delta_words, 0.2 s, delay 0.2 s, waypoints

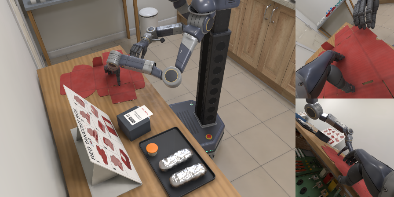R -113 891 1331, -31 71 -63, -32 -71 -63, 52, tips 15 13 124, 21 80 125, 4 80 125, -12 81 122, -27 83 109. L -241 901 1177, -2 100 2, 37 3 -93, 96, tips 15 11 123, 21 -104 125, 4 -107 125, -12 -107 122, -28 -104 103. Base. Camera 916, -4 67 74, 100 6 0

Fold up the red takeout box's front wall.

R left 19 down 17 near 5 close 1t500500500i500500500m500500500r500500500l500500500 L right 2 down 10 away 1 tipnear 1 tipright 1t500497501i500499500m499496500r500500500l500500500 B500500500
